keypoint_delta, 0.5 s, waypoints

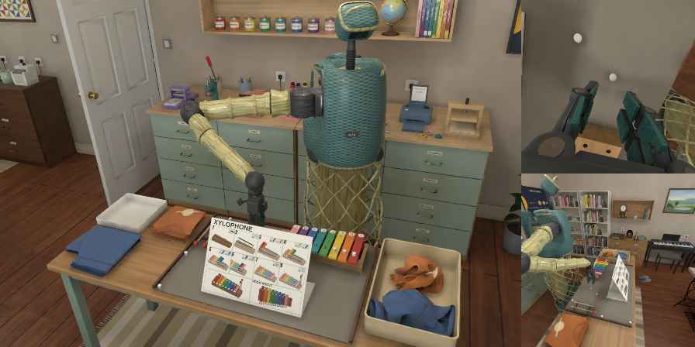R -72 1165 1644, -1 100 0, 37 0 93, 41. Base. Camera 1266, -2 48 88, 100 5 0

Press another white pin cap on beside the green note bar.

R475540513499499500499500500 B500500500
